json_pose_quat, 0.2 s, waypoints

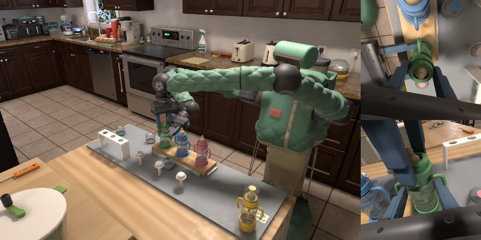R 733 -367 103, 96 0 -30, 0 -100 0, 53. L 741 -369 154, 0 -1 -100, 94 -35 0, 47. Base. Camera 1521 376 721, -69 -57 -45, -63 78 -1
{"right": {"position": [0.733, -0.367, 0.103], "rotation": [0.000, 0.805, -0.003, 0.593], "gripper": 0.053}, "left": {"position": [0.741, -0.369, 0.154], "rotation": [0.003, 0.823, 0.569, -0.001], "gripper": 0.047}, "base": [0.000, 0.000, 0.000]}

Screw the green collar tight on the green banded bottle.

{"right": {"position": [0.734, -0.367, 0.102], "rotation": [0.003, 0.805, -0.001, 0.594], "gripper": 0.038}, "left": {"position": [0.742, -0.370, 0.147], "rotation": [0.002, 0.823, 0.569, -0.002], "gripper": 0.062}}
